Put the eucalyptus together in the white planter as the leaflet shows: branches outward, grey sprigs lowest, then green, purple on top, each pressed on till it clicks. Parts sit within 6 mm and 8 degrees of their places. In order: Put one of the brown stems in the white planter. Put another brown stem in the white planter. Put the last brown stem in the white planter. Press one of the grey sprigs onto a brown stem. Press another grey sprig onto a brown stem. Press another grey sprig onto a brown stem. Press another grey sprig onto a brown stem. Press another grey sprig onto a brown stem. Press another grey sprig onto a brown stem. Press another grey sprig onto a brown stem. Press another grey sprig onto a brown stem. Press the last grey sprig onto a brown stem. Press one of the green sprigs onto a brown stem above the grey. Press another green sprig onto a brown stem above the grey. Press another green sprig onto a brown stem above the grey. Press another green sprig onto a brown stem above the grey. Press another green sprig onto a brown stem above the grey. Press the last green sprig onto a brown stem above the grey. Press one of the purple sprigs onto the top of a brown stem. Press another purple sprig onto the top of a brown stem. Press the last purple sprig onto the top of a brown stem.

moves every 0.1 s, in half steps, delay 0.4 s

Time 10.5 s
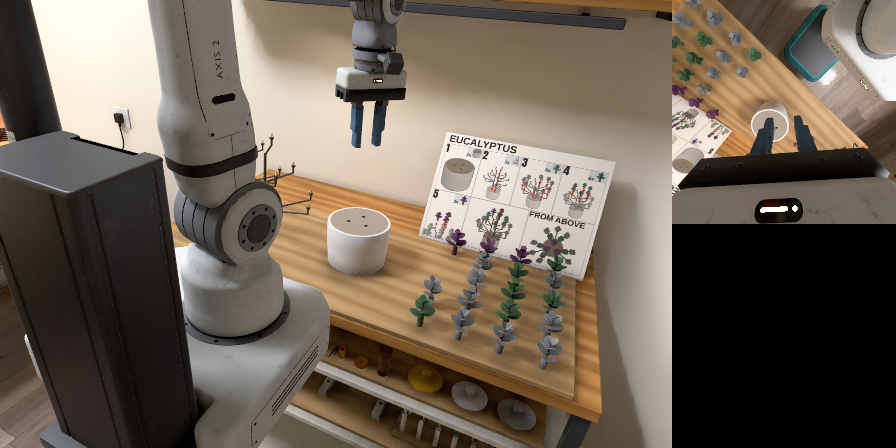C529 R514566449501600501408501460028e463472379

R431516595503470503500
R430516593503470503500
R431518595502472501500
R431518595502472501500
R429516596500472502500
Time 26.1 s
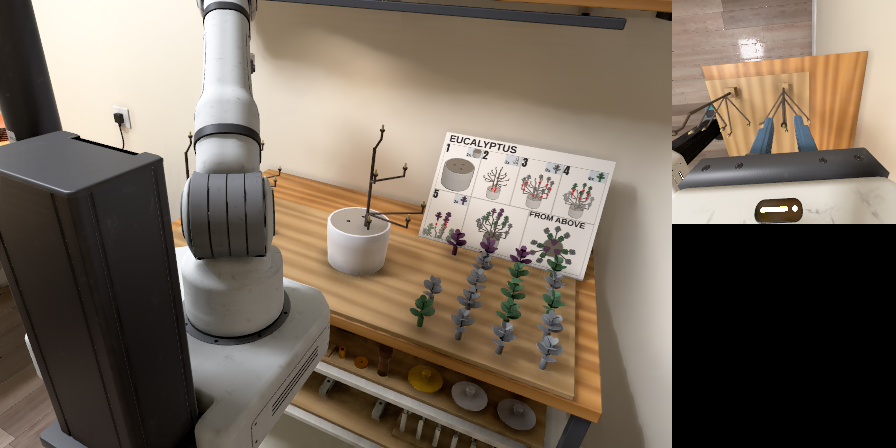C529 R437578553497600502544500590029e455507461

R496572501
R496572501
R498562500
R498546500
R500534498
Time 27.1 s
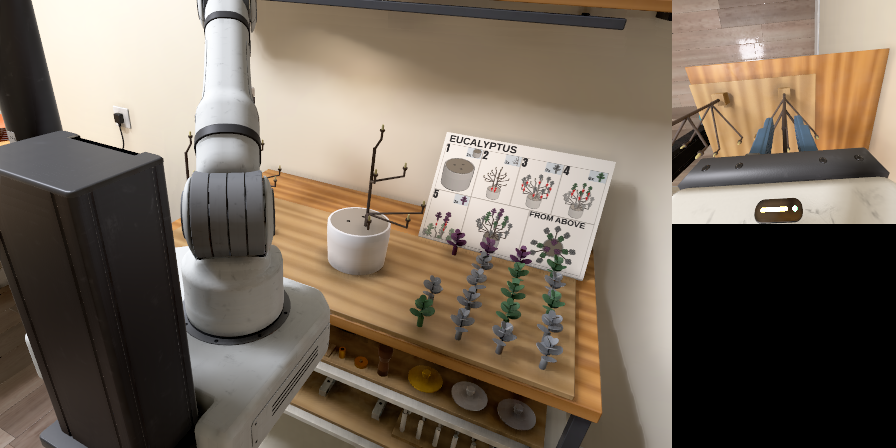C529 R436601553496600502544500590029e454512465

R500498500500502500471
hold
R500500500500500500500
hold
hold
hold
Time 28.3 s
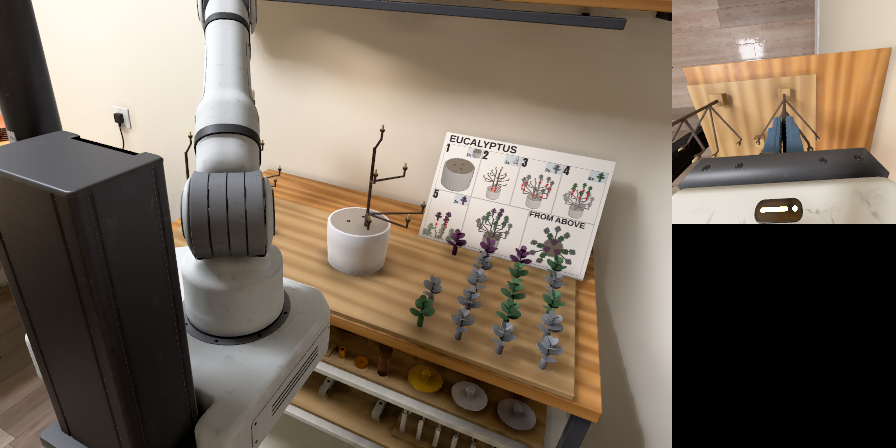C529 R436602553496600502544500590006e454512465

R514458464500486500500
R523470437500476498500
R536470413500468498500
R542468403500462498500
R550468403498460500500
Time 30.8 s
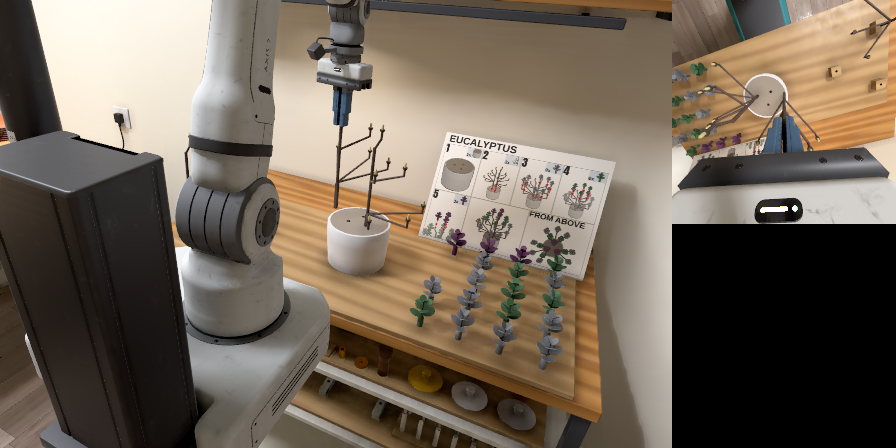C529 R512570490499600499418500557006e479476411

hold
R500498500500498500500
hold
hold
R500500500
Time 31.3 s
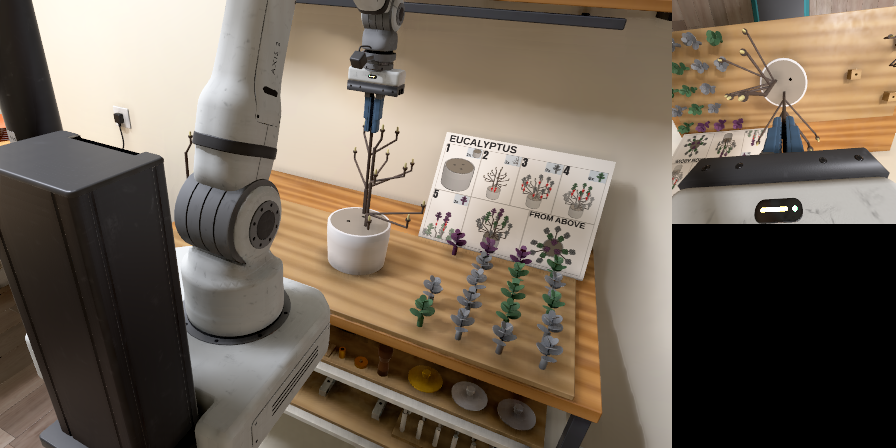C529 R523572489500600499411501545006e483477414

hold
R498502500
R498504499
R498508499
R500510500
R500512500
R500512500
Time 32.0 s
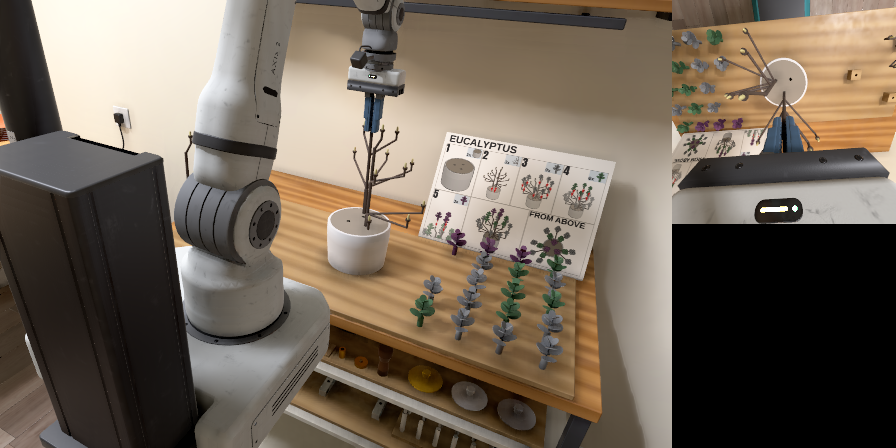C529 R523572489500600499410500544006e483477414

R500512500
R500510500
R500512500
R500512500
R500512498
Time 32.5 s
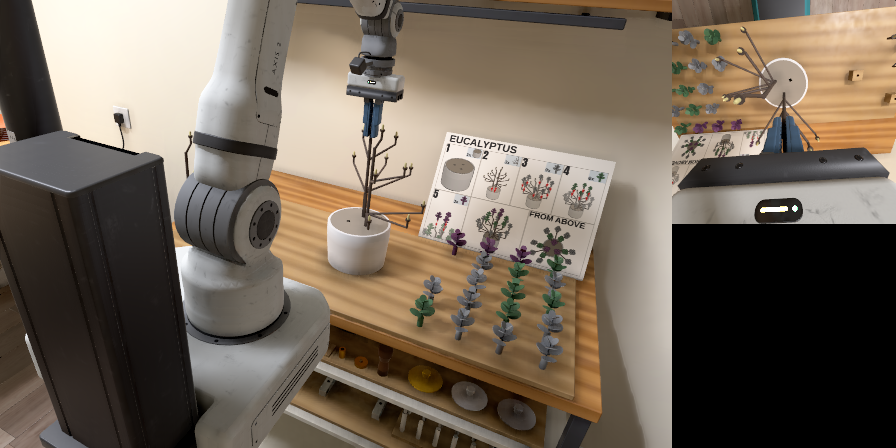C529 R523575489500600499410500544006e484477415

R500510498
R500510500
R500510500
R500512500
R500512500
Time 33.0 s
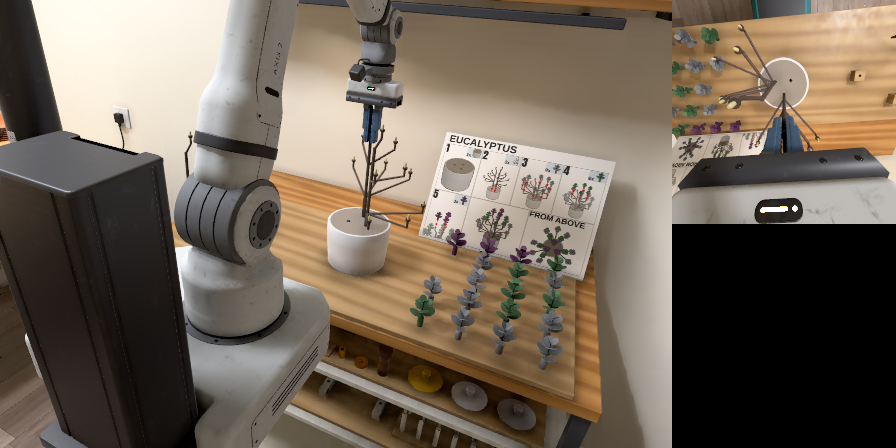C529 R523578489500600499410500544006e484478416

R500512500
R500512500
R500512500
R500510498
R500506498
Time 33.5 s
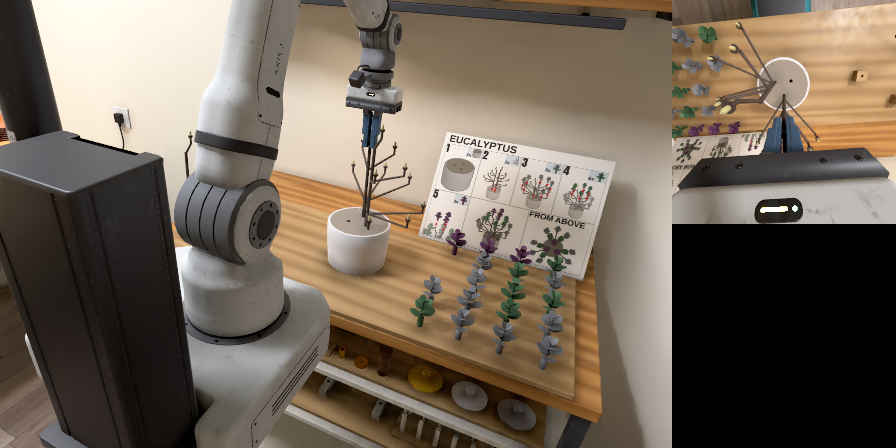C529 R523581489500600499410500544006e485478417

R500500500
hold
hold
hold
hold
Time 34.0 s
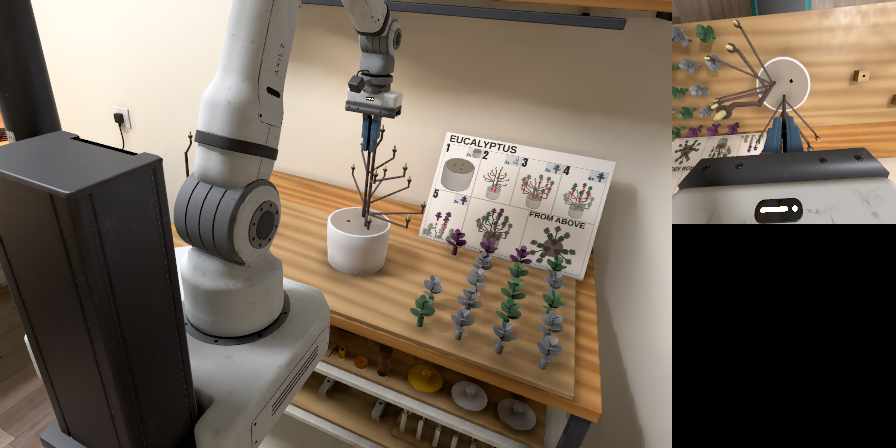C529 R523583489500600499410500544006e485479418

hold
R500500500500500500520
hold
hold
hold
hold
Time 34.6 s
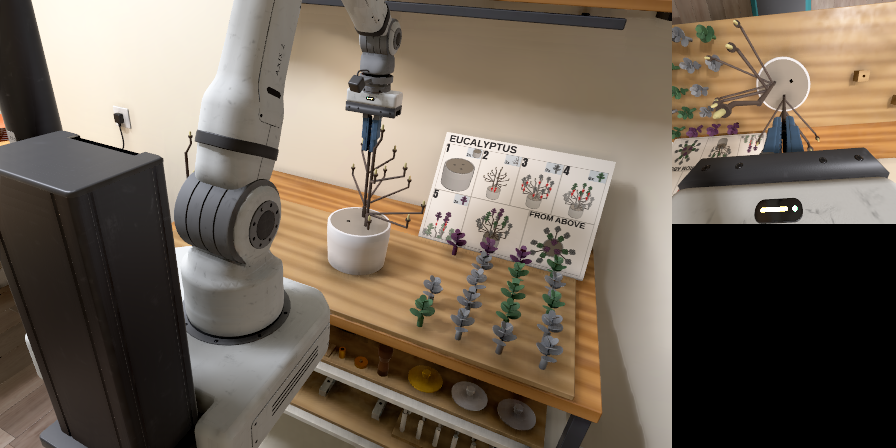C529 R523583489500600499410500544006e485479418

hold
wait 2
R500472498
R500446498
R500428500
R498432499
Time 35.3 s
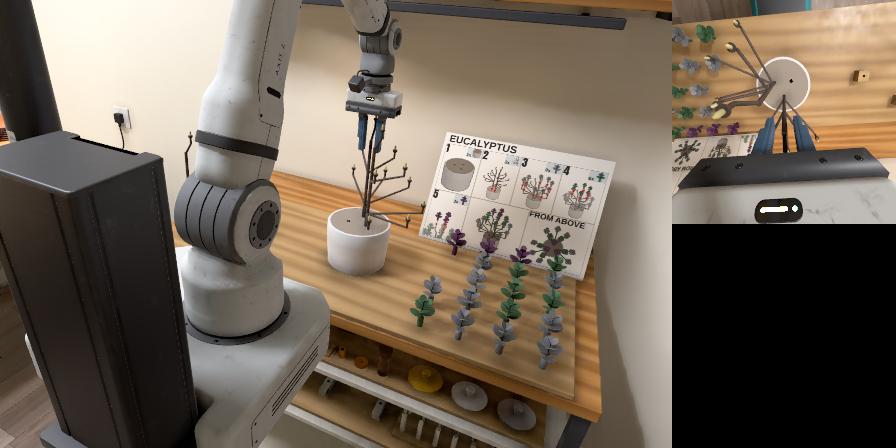C529 R523583489500600499410500544026e485479418

R485452491500494500500
R466476478500488500503
R438492460500478500500
R417498448500470500500
R402502446500466500500
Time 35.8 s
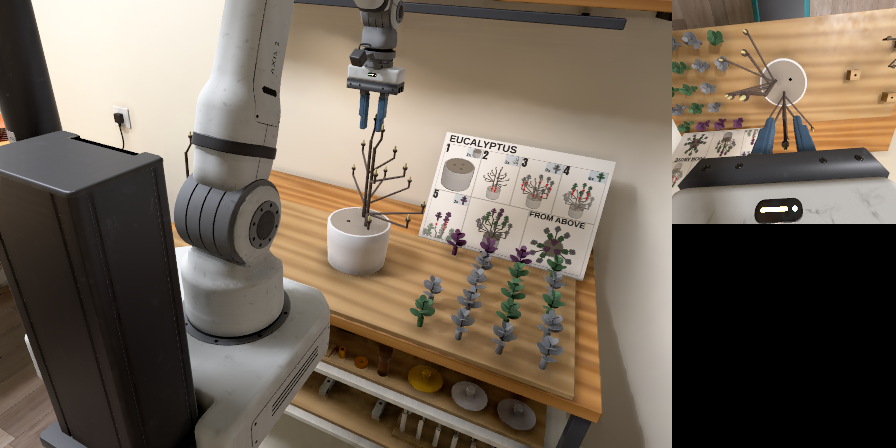C529 R521568488500600499409500542026e482476412

R396502447500464500500
R396504456500462500500
R396506462500460502500
R396510472500460502500
R398512480500460502500
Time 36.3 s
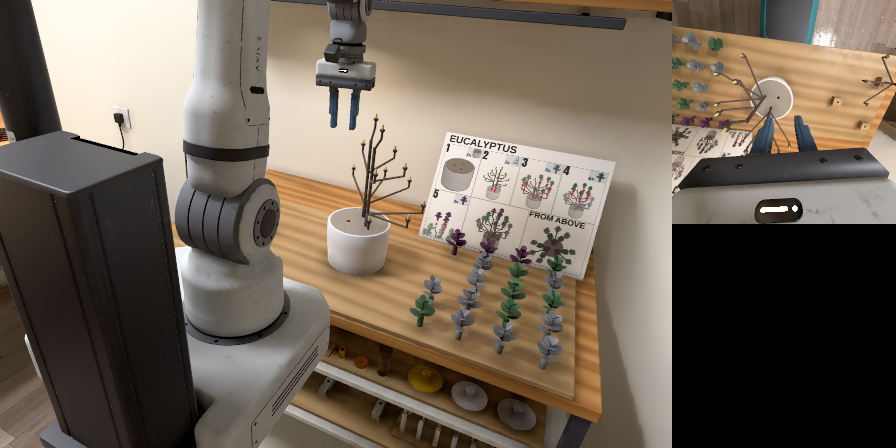C529 R502568477501600499402501520029e472472397

R399516490500460502500
R401520498500460502500
R402526510500460502500
R403528518500460502500
R406526527500460502500
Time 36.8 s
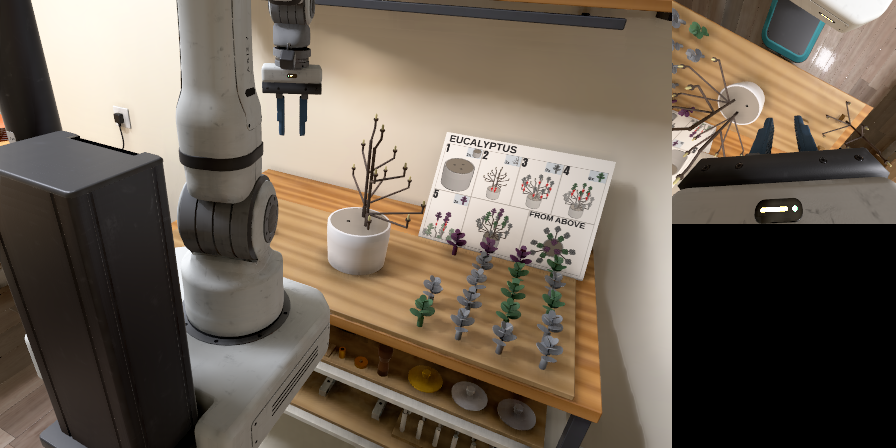C529 R477571470501600500401501485029e467472386

R406520536502460501500
R408514545502460501500
R408510554500460502500
R411506563501460504500
R413504571501460504500
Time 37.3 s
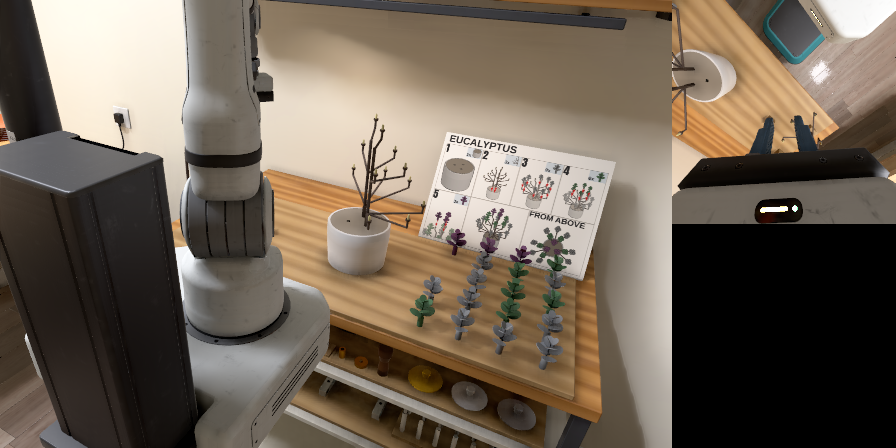C529 R453577474501600501412501452029e466472393

R416500578500460502500
R418500586500462502500
R425500589500464502500
R434500584502468501500
R451500568502476501500
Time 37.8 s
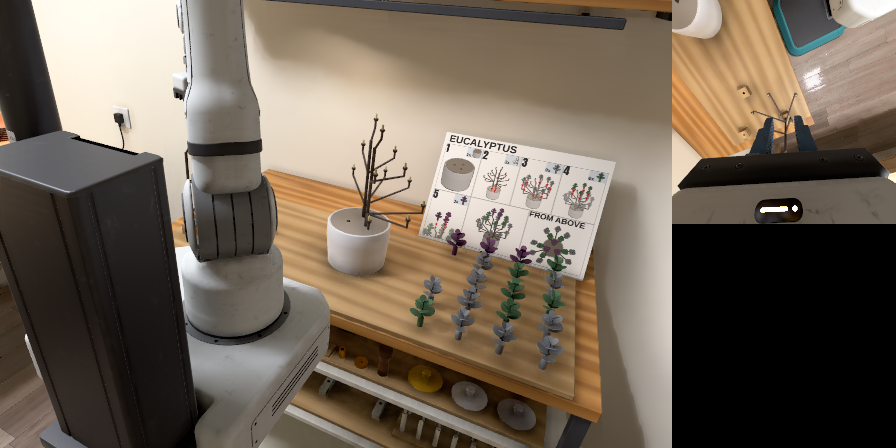C529 R431578489499600501434500425029e459475411

R465502550502482501500
R482500525
R494500510
hold
hold
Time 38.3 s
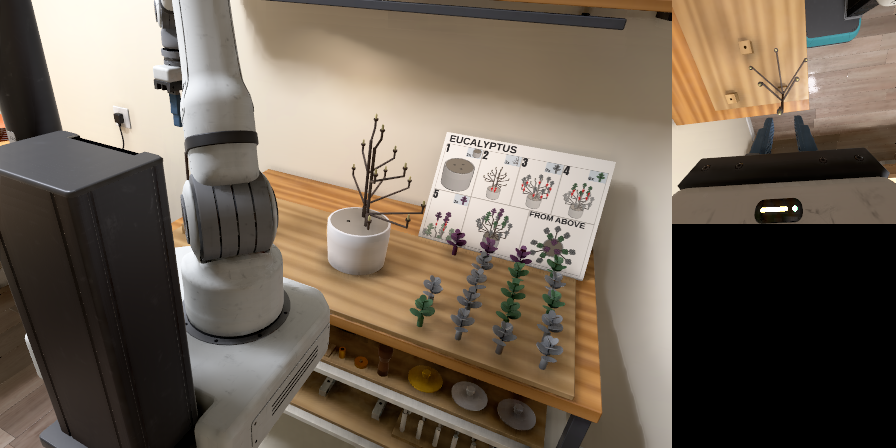C529 R415578507498600501454500411029e450482427

hold
R500520498
R499542496
R498564499
R498572500
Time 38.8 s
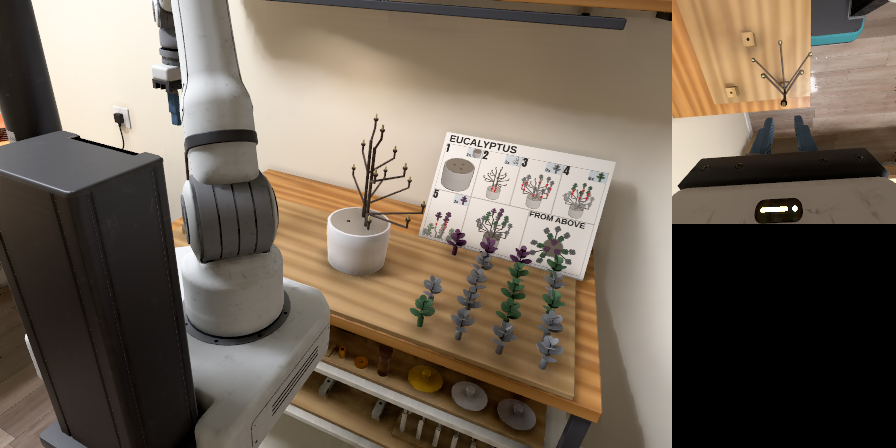C529 R415578508498600502455501411029e450483428

R498570500
R498562500
R498548500500500500500
R500536500
R500522500
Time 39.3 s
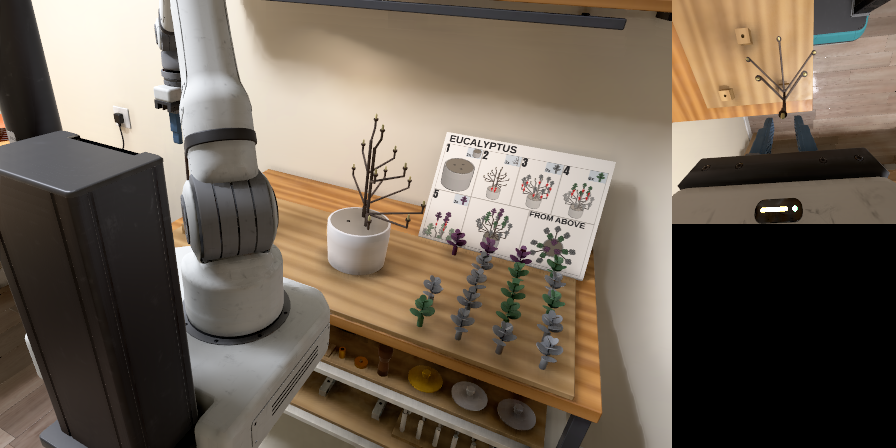C529 R414594508498600502455501411029e447486433

R500512500
R500506500
hold
hold
R500498500500500500471
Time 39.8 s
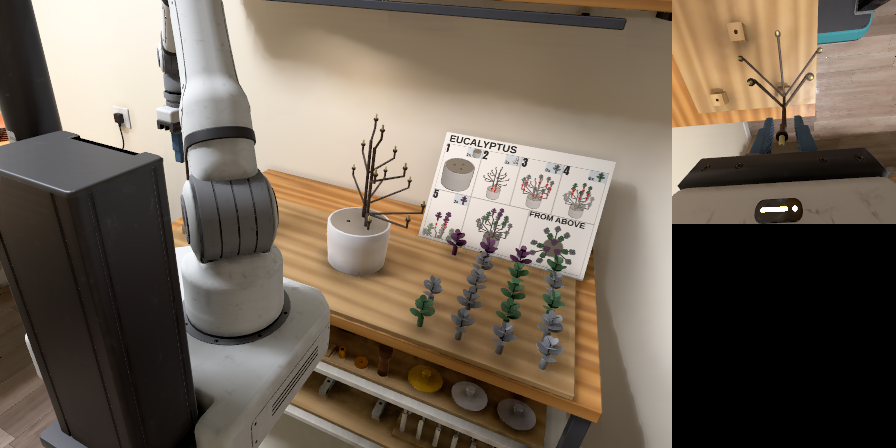C529 R414601508498600502455500411029e446489437

hold
hold
hold
hold
hold
hold
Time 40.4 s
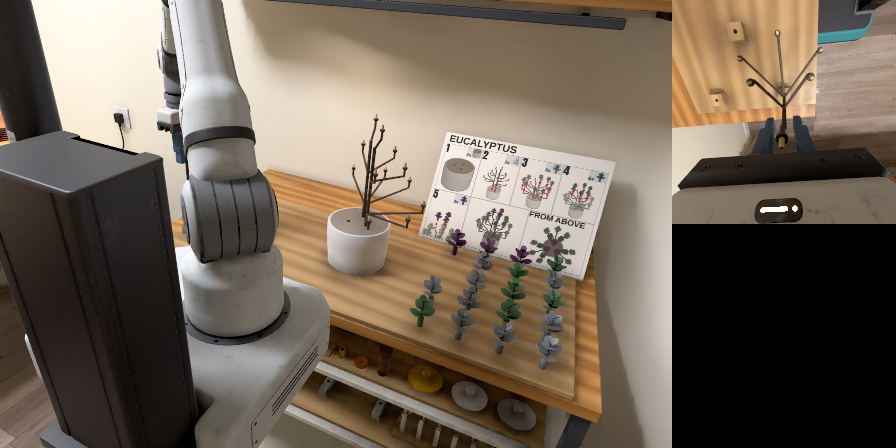C529 R414602508498600502455500411017e446489437

hold
R500474500
R500448500
R502434501
R507444504500504500500
R521464518500512500500
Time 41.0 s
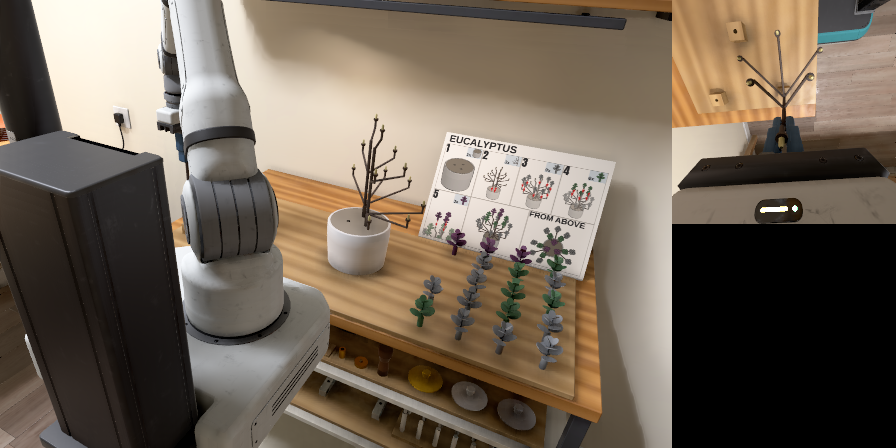C529 R414600508498600501455500411006e446489437

R539480532500522500500
R556488542500530500500
R565488548500536498500
R569486547500540498500
R568484543500540500500
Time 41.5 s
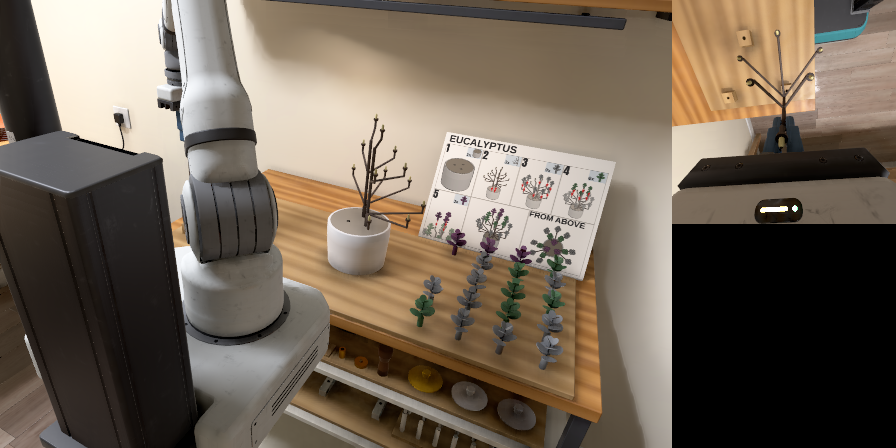C529 R418589511498600502448500414006e449486434

R567482539500540500500
R566482535500538498500
R563482532500538498500
R563480528500540500500
R562478524500540500500
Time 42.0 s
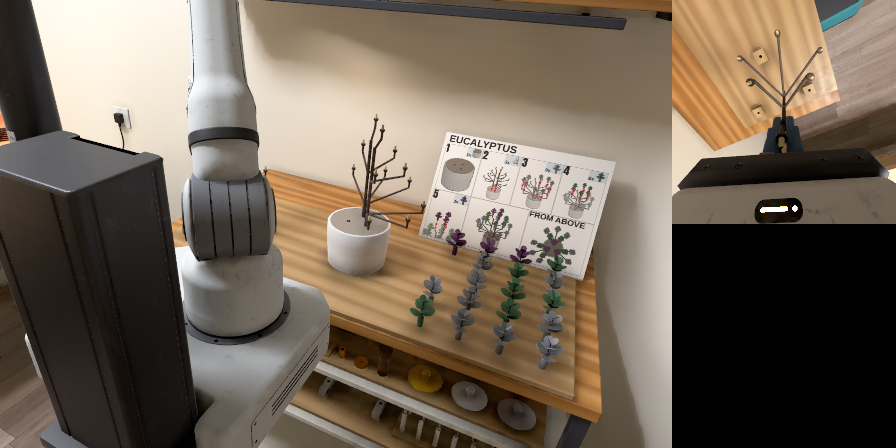C529 R434585523498600502423500436006e455488439

R561476520500540500500
R560476516500540498500
R561472512500540498500
R560470508500538500500
R557468504500538500500
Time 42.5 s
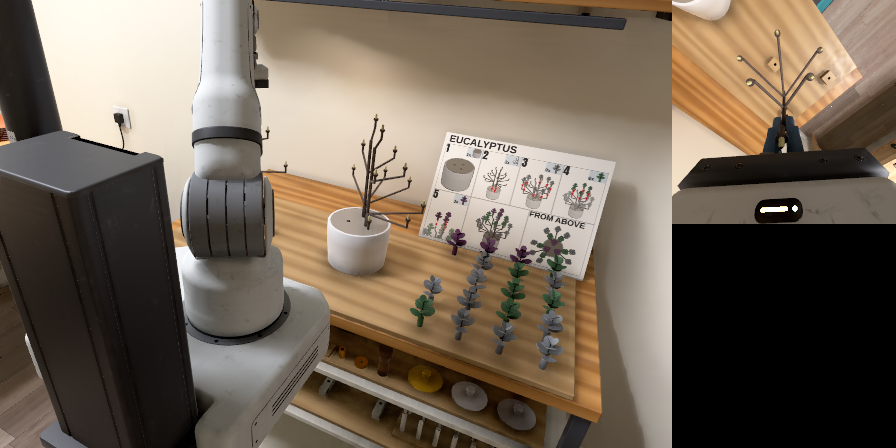C529 R450580530499600502406500466006e461489442

R556470501500540500500
R555470497500540500500
R556472492500540500500
R552476487498538500500
R551480483498538499500
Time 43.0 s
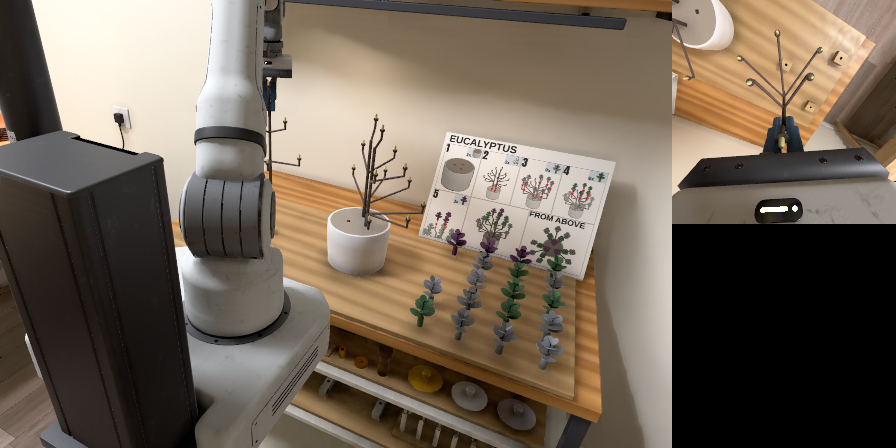C529 R465573532500600502400500499006e467489441

R551486481500540498500
R550490477500540500500
R549492473500540500500
R548496470498538500500
R547498466498538500500
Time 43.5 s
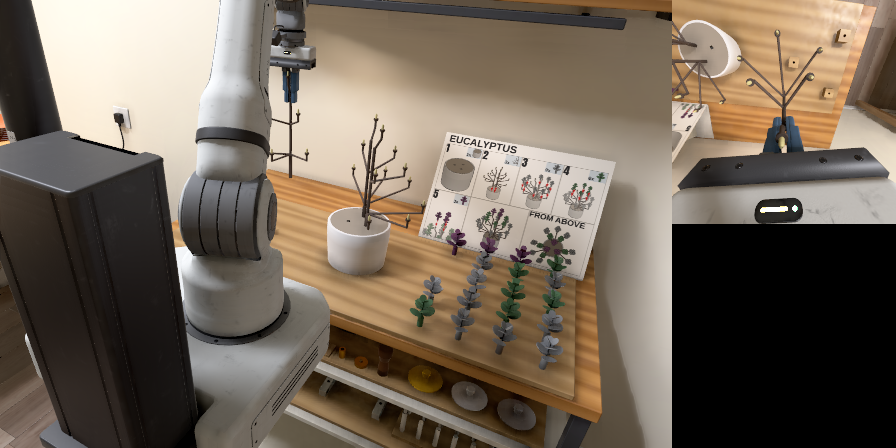C529 R480567529501600501407501537006e472487438

R546500460500540500500
R545500456500540500500
R544500452500540500500
R543502450498540500500
R542504446498540500500
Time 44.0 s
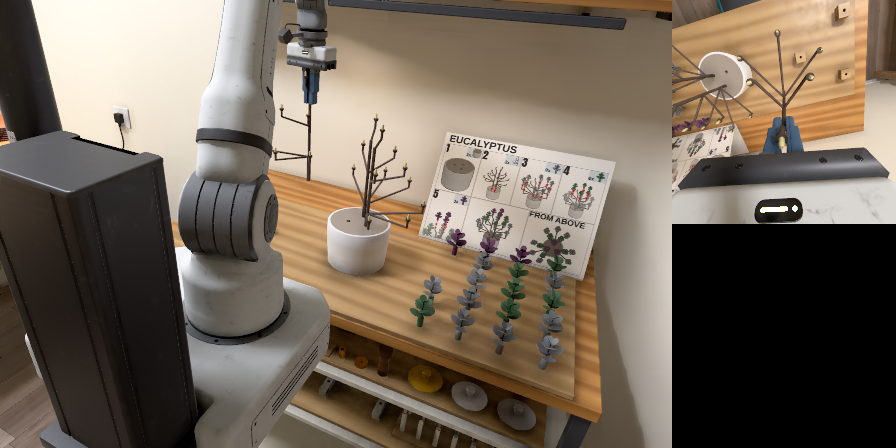C529 R490567521500600500423500563006e476484432

R541504442500538500500
R538504437500538500500
R537504433500540500500
R537506431498540500500
R538508429498538500500
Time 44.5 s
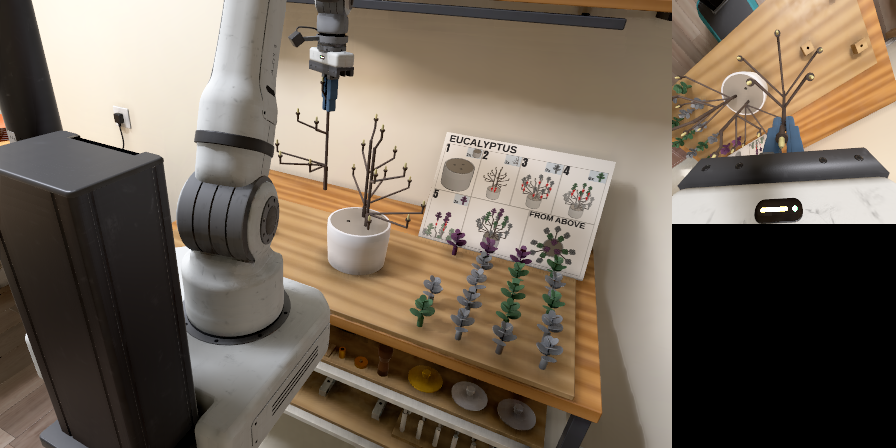C529 R501568509500600500449500586006e478480423

R536508427498536500500
R530508429500534500500
R521510445500526500500
R514512464500518500500
R506510484
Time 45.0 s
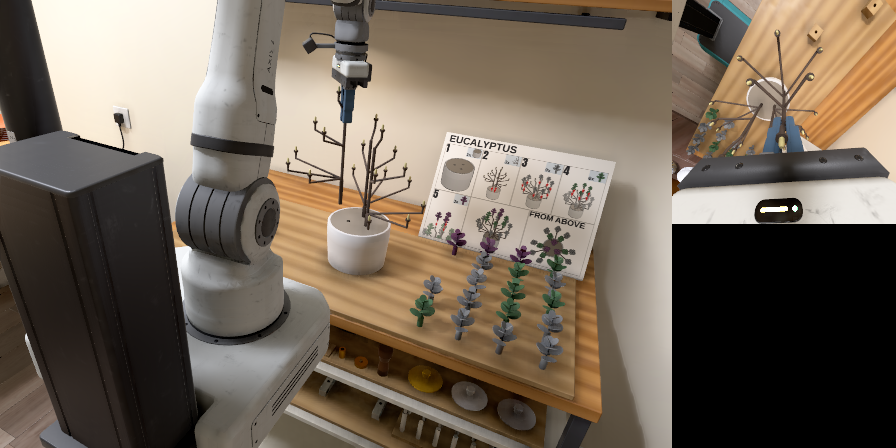C529 R512570490499600500483500599006e478476412

hold
hold
hold
R500500500
R500502500
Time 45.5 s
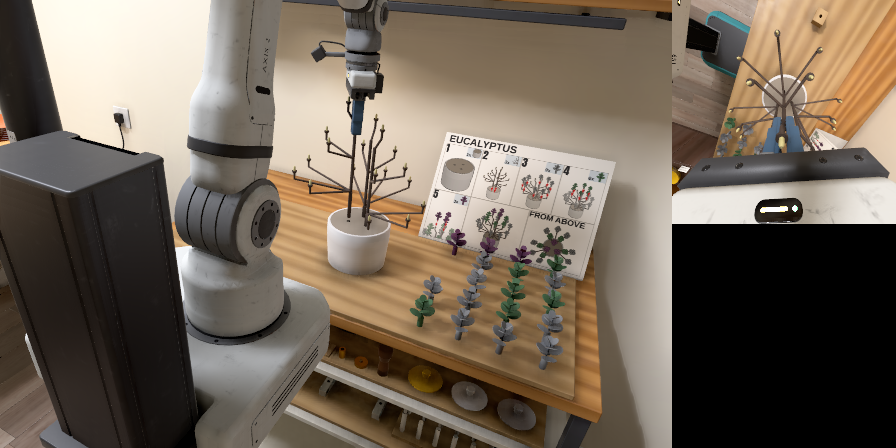C529 R514572483500600500494500600006e478474407

R500504498
R500506498
R500508500
R500510500
R500512500
R500512500
R500512500
